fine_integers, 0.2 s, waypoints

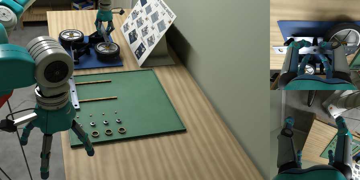R 460 -210 1174, -1 0 -100, -7 100 0, 126, tips 0 -73 123, 72 0 123, 0 72 123, -72 0 123. L 300 748 950, -1 1 -100, 95 -31 -1, 35, tips 0 24 122, 23 0 122, 0 -24 121, -24 0 122. Base. Camera 666 -617 1677, -10 79 -61, 98 19 9
46004,-21025,117449,1092,-31341,42,12610,0,-7256,12322,7237,0,12328,0,7239,12327,-7237,0,12328,30009,74770,95040,-25366,-18332,0,3452,0,2356,12163,2336,0,12162,0,-2436,12145,-2408,0,12169,0,0,0

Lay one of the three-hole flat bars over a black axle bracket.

45991,-21043,117455,1092,-31340,39,12610,0,-7253,12323,7235,0,12329,0,7235,12329,-7235,0,12329,29985,74707,94514,-25443,-18219,9,1933,0,1209,11663,640,200,11462,0,-785,11444,-607,200,11369,2,7,-3
